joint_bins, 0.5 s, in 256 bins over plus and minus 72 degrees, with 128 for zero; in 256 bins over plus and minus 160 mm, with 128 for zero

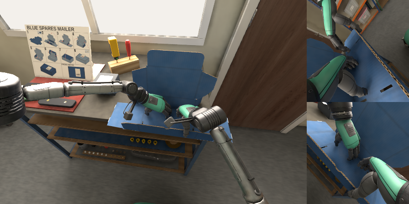R joints 13 13 -29 117 4 -79 19, 459 -57 816, 3 2 -100, 97 25 3, 81, tips 15 0 124, 21 96 125, 4 96 126, -12 97 122, -27 95 107. L joints 82 38 -104 85 107 -32 -64, 525 56 778, 25 -1 -97, 2 100 -1, 78, tips 15 0 124, 21 -93 125, 4 -93 125, -12 -94 122, -28 -95 107. Torso joints 254. Base. Head 8 41. Camera 130 12 1305, 67 10 -74, 14 -99 -2

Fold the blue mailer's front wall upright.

140 128 123 113 139 116 131 210 128 128 128 128 128 128 128 128 128 128 128 128 128 128 128 128 128 128 128 128 128 128 200 128 128 128 128 128 128 128 128 128 128 128 128 128 128 128 128 128 128 128 128 128
